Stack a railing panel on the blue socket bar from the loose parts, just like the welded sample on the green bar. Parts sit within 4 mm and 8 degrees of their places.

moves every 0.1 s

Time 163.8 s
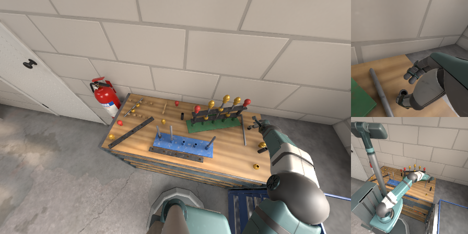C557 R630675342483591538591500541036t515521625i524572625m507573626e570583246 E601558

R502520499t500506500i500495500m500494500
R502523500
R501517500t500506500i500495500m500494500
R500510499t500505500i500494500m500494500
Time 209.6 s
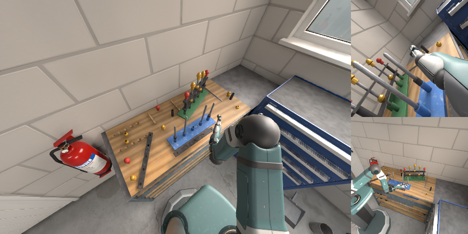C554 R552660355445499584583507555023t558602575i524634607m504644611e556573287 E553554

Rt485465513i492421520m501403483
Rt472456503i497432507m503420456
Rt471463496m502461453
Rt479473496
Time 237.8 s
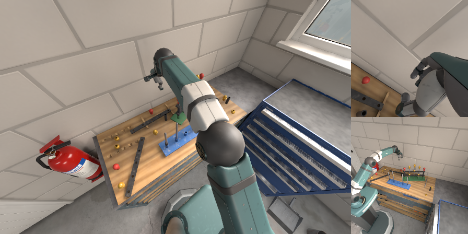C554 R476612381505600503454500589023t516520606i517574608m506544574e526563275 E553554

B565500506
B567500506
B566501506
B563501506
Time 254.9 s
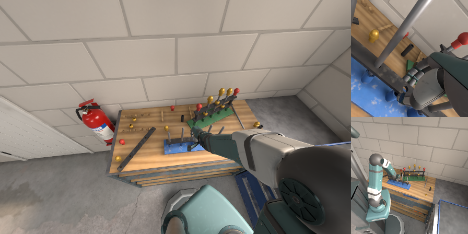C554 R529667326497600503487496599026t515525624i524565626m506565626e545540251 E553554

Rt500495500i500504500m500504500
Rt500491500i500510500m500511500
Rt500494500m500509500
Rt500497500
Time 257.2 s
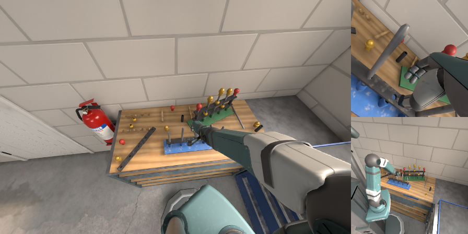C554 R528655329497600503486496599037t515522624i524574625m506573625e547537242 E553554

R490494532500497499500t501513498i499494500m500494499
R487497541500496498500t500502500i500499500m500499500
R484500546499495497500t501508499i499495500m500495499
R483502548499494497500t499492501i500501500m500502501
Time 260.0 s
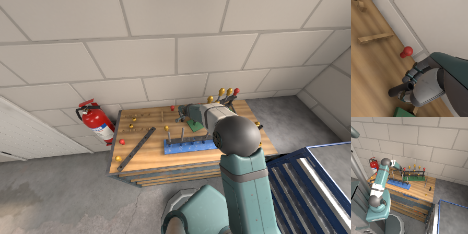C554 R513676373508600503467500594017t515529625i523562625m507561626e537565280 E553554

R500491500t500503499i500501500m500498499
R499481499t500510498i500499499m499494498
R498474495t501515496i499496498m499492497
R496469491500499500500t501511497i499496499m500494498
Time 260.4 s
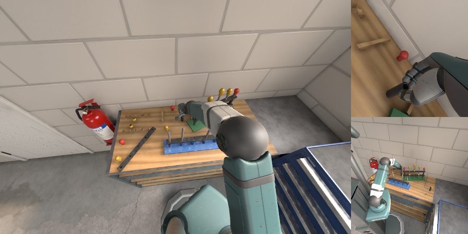C554 R513667372508600503467500594013t516533624i523562625m506558625e537562277 E553554

R492465483500498500500i499495498
R488462474500496500500i499494498
R485460468500496500500t500511497i499493498m499494497
R485461466499495500500t500513496m499493497
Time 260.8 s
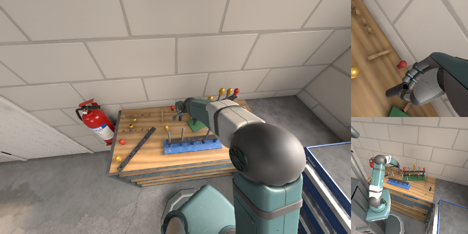C554 R508652361508600504462499593012t516533624i523562625m506558625e538551265 E553554

R484462466499495499500i499493498
R484462467499495499500
R484461466499494499500
R485462465499494499500
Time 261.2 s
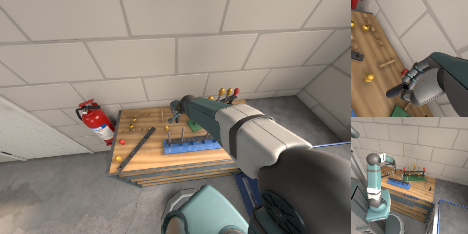C554 R502636347509600504455500589012t516533624i523562625m506558625e539541250 E553554

R484463464499494500500
R483465462500494500500
R483471460500494500500
R484477460499494501500
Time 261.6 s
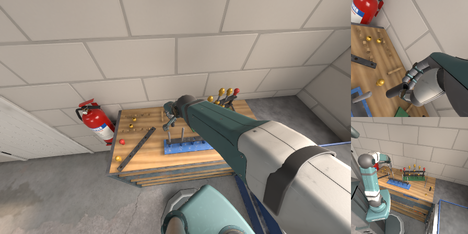C554 R496622331508599506447499585012t516533624i523562625m506558625e543535234 E553554

R486485466499496501500
R488493474500497501500
R492502485
R496508493499499500500
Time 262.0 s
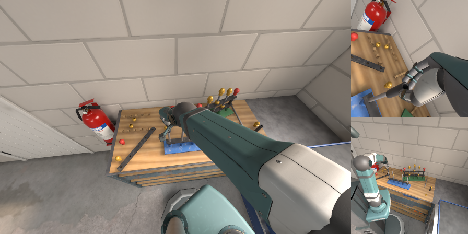C554 R492621322507600506444499583012t516533624i523562625m506558625e545533225 E553554

R498508498
hold
hold
R500504499500501501500
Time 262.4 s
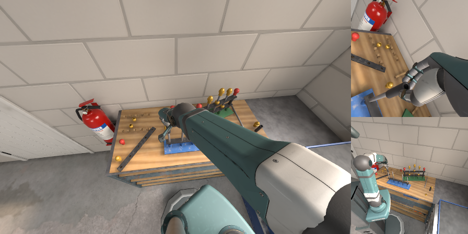C554 R492621322507600506444499583011t515533624i523561625m506558625e545533226 E553554

R500504498501502502500
R501506497501502502500
R500508498501502502500
R500509499
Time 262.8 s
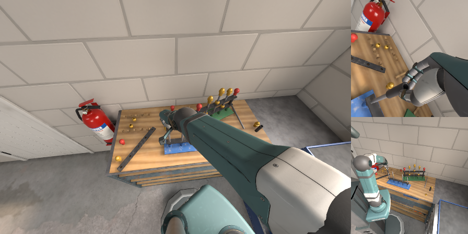C554 R492623321503600507446496584012t515533624i523561625m506558625e546533225 E553554

R500512499
R501522500
R500531501
R500538501
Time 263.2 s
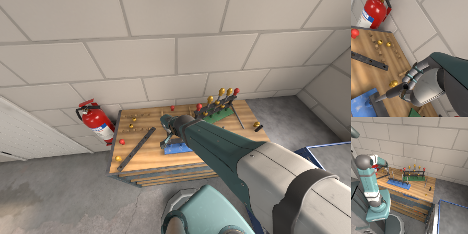C554 R492634321504600507446496584012t515533624i523561625m506558625e543533229 E553554

R501541500
R501538500
R501532500
R501523499
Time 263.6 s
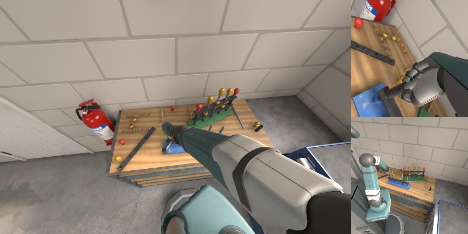C554 R492648321504600507446496584012t515533624i523561625m506558625e539536238 E553554

R501514499
R500506500
hold
hold
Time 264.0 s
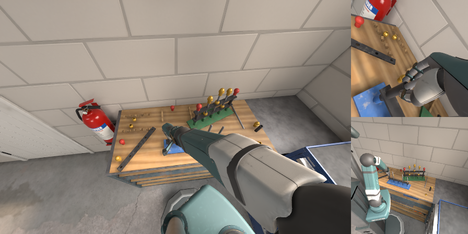C554 R492651322503600508446495584011t515533624i523561625m506558625e538537240 E553554

hold
R500505499t500510497i499495498m500496498
R500505499t500503499i500498499m500498499
Rt500499500i500501500m500501500
Rt500497500i500503500m500503500
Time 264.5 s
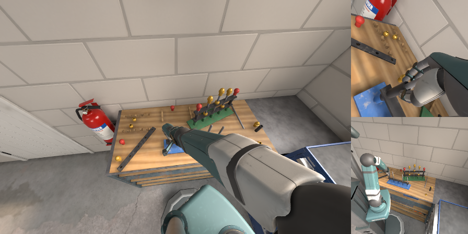C554 R492651321503600508446495584013t515532624i524562624m506558625e538537240 E553554

Rt500495500i500505500m500505500
Rt500491500i500510500m500513500
Ri500508501m500512501
Rt500495501i500504501m501508501
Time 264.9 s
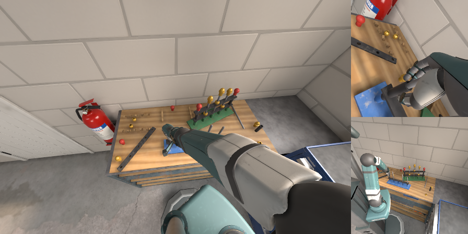C554 R492652321504600507446496584027t515526624i524569624m506567625e537537240 E553554

R501498501m501502501
R506492503500502500500
R510486505500503500500m500499500
R512484506500503500500
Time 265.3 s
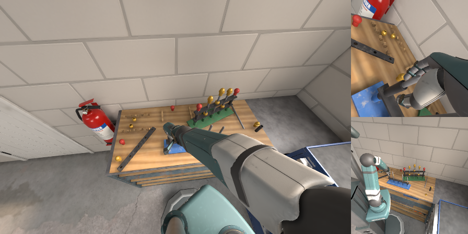C554 R494649322504600507448496585034t515522625i524571625m507571626e539536239 E553554

R511486506500503500500
R507492504
hold
hold
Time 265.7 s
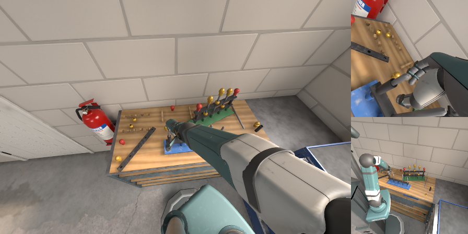C554 R497645324504600507450496587034t515522625i524571625m506571626e541536237 E553554

hold
R501489500t500499500i500502500m500501500
R501478500
R502468499500501500500i500501500
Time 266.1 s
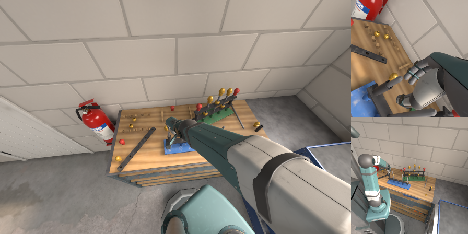C554 R497641324504600507450496587035t515522625i524572625m506571626e542535234 E553554

R507464499500502500500m500501500
R521465500500505501500
R536470500500509501500
R548478499500512501500
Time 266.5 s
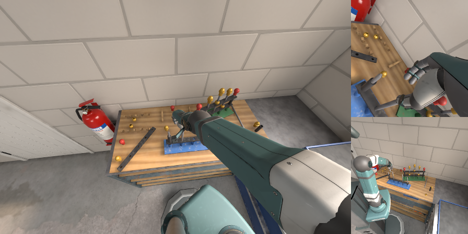C554 R507625324503600507459495591036t515522625i524572625m506572626e547532224 E553554

R554484500500514501500
R558491503500516501500
R560498505499517502500
R560503507500518502500
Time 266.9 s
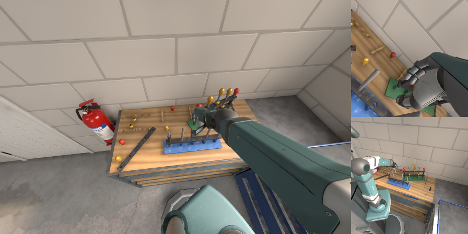C554 R530622325501600506481494598036t515522625i524572625m506572626e551532216 E553554

R561507508500519503500
R561510509500520503500
R561513510500520503500
R560515511500519503500
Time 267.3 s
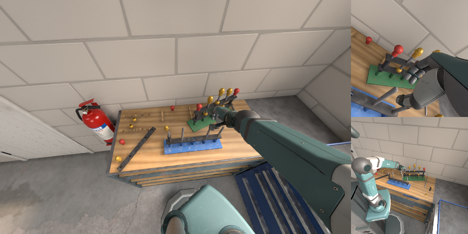C554 R550626329498600506506494600036t515522625i524572625m506572626e552532219 E553554

R560516511501519503500
R560517511501519504500
R559518511501518504500
R559519511502518504500
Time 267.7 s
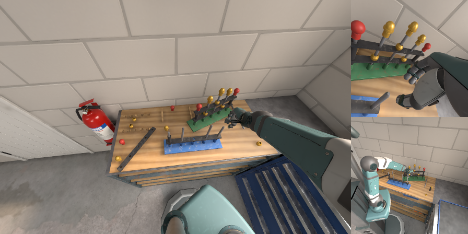C554 R573632334493599508533495594036t515522625i524572625m506572626e555533229 E553554

R558519511502517504500
R558520510502516504500
R558520511502516504500
R557520511503516504500
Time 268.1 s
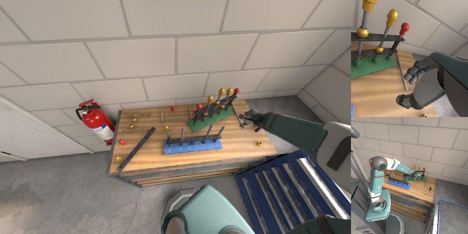C554 R595640339489599512555496584036t515522625i524572625m506572626e562537241 E553554

R557520511503516504500
R557521511503515504500
R557522511503515504500
R556522511504514504500
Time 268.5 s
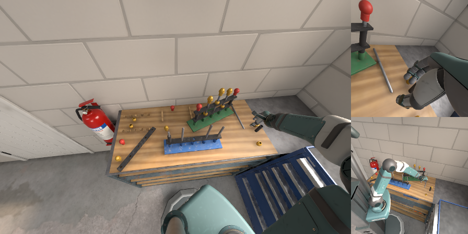C554 R620649345485597519574498567036t515522625i524572625m506572626e573544252 E553554

R555522511504514504500
R553523512504514504500
R550524512504513504500
R541522509504511503500
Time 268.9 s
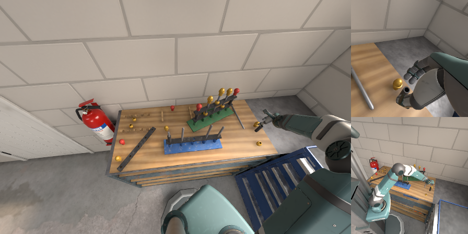C554 R641658351483595527585500552036t515522625i524572625m506572626e585554261 E553554

R530519506503508502500
R517518502
R507517500
R502511500
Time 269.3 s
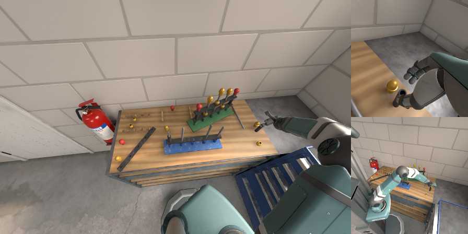C554 R647666352483594530588500548036t515522625i524572625m506572626e590561265 E553554

hold
hold
hold
R501511499501501500500
R502522498t501507500i500495500m500494500
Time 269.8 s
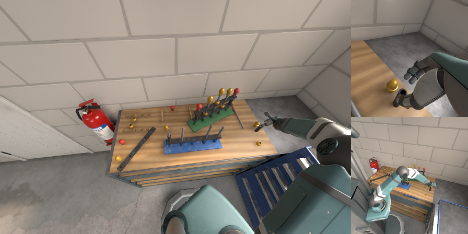C554 R647667353484594530588500548036t515522625i524572625m506572626e591562266 E553554

R501525499
R500519500i500495500m500494500
R500511500t500506500i500495500m500494500
Rt500505500i500495500m500494500
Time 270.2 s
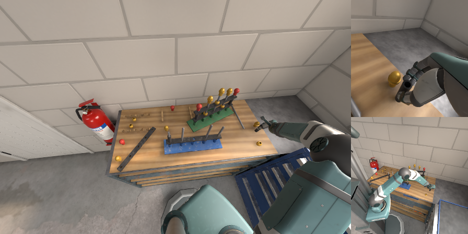C554 R647675352484594531588500547022t516529625i524566625m506566626e593567268 E553554

Rt500505500i500495500m500494500
Rt500506500i500495500m500494500
Rt500501499i500495500m500499499
Rt500505498i500498499m500497498
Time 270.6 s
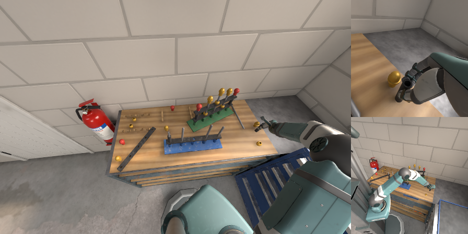C554 R647675352484594531588500547015t516531626i524561626m507561626e593567269 E553554

Rt500511496i499497498m500495497
Rt501517495i499495498m499493497
R500498500t501513496i499495498m499494498
R500489500t501512497i499495499
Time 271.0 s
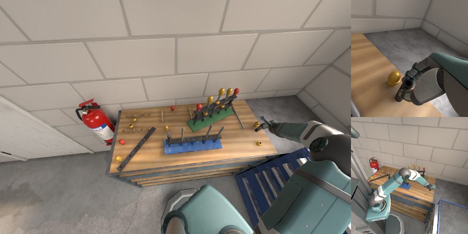C554 R647676352484594531588500547013t515533624i524561625m506561625e593567268 E553554

R499479499t501511497
R493473498
R486471496500498500500i499494498m500493497
R474468494500497500500t501513496i499493498
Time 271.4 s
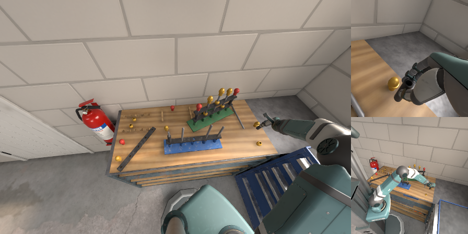C554 R645666351484594531588499548012t516534624i524561625m506560625e589560265 E553554

R462466492500495500500t501515495m500492496
R455465490500494499500i499493498
R452466490500493499500m500492497
R452467490500493500500
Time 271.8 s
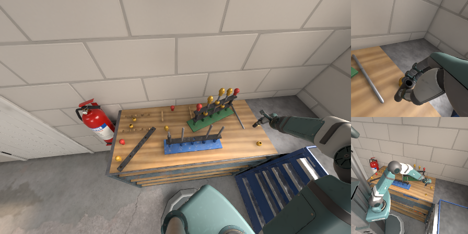C554 R630653348483594530584498554012t516534624i524561625m506560625e578548255 E553554

R451468490500493501500
R451468490499493501500
R451468490499492500500
R451468490499492500500
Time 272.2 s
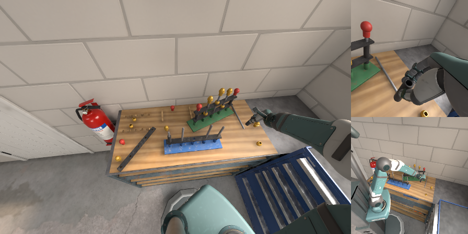C554 R611640343480594528579498562012t516534624i524561625m506560626e566538243 E553554

R449469490499492501500
R449470489499491501500
R448472488499490500500
R448476487500490501500
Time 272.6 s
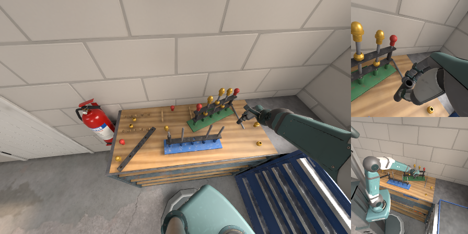C554 R588626337477594524569498572012t516534624i524561625m506560626e557533229 E553554

R448481486500491501500
R455487487500492501500
R464493489500493501500
R477502494
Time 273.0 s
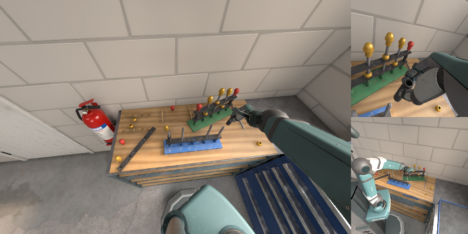C554 R572620332474594523561498579012t516534624i524561625m506560626e552532218 E553554

R488508498i498492497
R495507500
R497503500500499500500
hold
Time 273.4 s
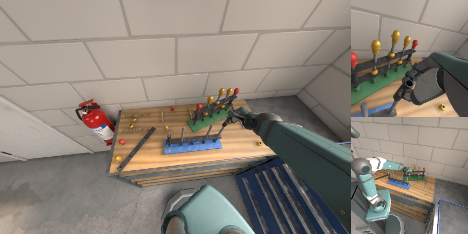C554 R567622330472594522559499581012t516534624i524561625m506560626e552532218 E553554

hold
R500500500500498499500
R500500500500497497500
R499500500500496496500
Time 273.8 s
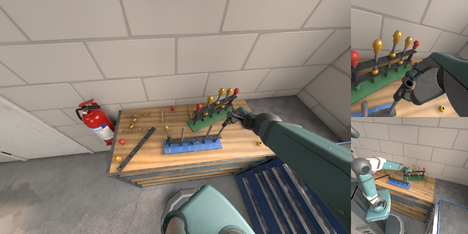C554 R567623330474594521557497582012t516534624i524561625m506560626e552532218 E553554

R499500500500495496500
R499501500500495496500
R499501500500496497500
R499500500500496497500
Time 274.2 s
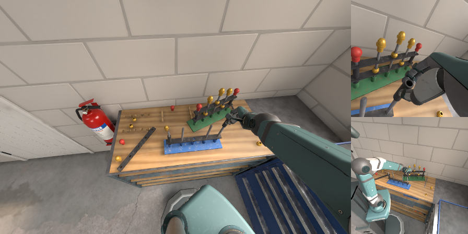C554 R567623330477596519551495586012t516534624i524561625m506560626e552532218 E553554

R499501500500496497500
R499503500500497497500
R499506500500497498500
R500509500
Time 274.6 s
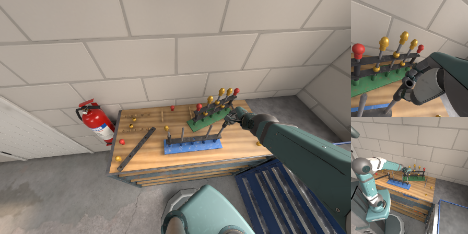C554 R566624330481596518546493588012t516534624i524561625m506560626e552532219 E553554

R500513499
R500522499
R500530500500500500500
R500538500
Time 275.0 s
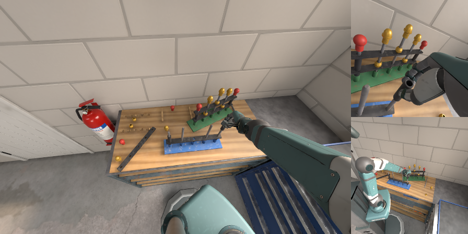C554 R566633330481597518546493589012t516534624i524561625m506560626e553532224 E553554

R500542500
R500539499
R500533499
R500523499
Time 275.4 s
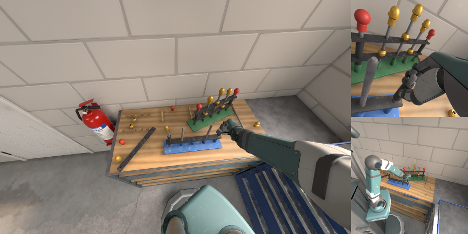C554 R566650330481597518546493589012t516534624i524561625m506560626e556535237 E553554

R500515500
R500506500
hold
hold
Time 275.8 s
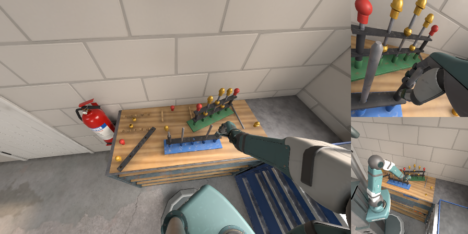C554 R566654330481597518546493589012t516534624i524561625m506560626e556536240 E553554

R501500500
Rt500507498i499496499m500496498
Rt499500500i500499500m500499500
Rt500498500i500502500m500502500
